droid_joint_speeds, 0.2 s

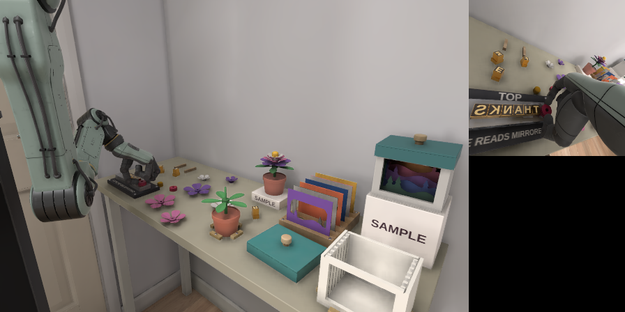R joints -93 -4 118 -39 -108 74, 180 364 33, -1 0 -100, 100 9 -1, 9, tips 16 36 129, 27 75 131, 8 54 76, -13 51 67. Torso joints 658. Base. Camera 347 -583 419, 16 94 -30, 98 -17 -1

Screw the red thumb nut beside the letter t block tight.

[0.04, -0.11, 0.11, 0.08, 0.22, -0.29, 0.91, -0.013, -0.020, 0.008, 0.002, 0.025, 0.010, 0.000, 0.000, 0.000, 0.000, 0.000, 0.000, 0.000, 0.000, 0.000, 0.00]
